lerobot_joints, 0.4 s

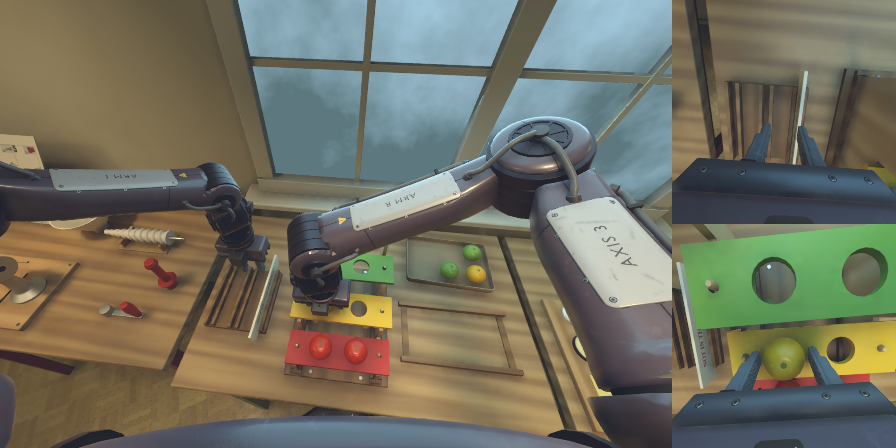R joints 94 4 -114 104 -69 -11 15, 384 27 137, 17 -2 -98, -10 -99 0, 64. L joints 98 39 -124 95 -61 4 -43, 488 219 120, 0 0 -100, -13 -99 0, 36. Torso joints 859. Base. Head 0 50. Camera 134 2 726, 64 0 -77, 0 -100 0
{"right_j1.pos": 94.5, "right_j2.pos": 3.8, "right_j3.pos": -113.8, "right_j4.pos": 104.5, "right_j5.pos": -68.8, "right_j6.pos": -11.2, "right_j7.pos": 15.5, "right_grip.pos": 58, "left_j1.pos": 98.1, "left_j2.pos": 39.5, "left_j3.pos": -123.8, "left_j4.pos": 95.2, "left_j5.pos": -60.8, "left_j6.pos": 3.6, "left_j7.pos": -42.6, "left_grip.pos": 32, "t1.pos": 859.2, "forward.pos": 0.0, "left.pos": 0.0, "turn_left.pos": 0.0, "pan.pos": 0.0, "tilt.pos": 50.0}

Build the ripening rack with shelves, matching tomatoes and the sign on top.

{"right_j1.pos": 98.9, "right_j2.pos": 6.9, "right_j3.pos": -110.3, "right_j4.pos": 108.7, "right_j5.pos": -72.1, "right_j6.pos": -7.3, "right_j7.pos": 17.6, "right_grip.pos": 58, "left_j1.pos": 97.9, "left_j2.pos": 39.4, "left_j3.pos": -123.8, "left_j4.pos": 95.1, "left_j5.pos": -60.6, "left_j6.pos": 3.4, "left_j7.pos": -42.6, "left_grip.pos": 32, "t1.pos": 861.0, "forward.pos": -0.1, "left.pos": 0.0, "turn_left.pos": 0.0, "pan.pos": 0.1, "tilt.pos": 50.0}
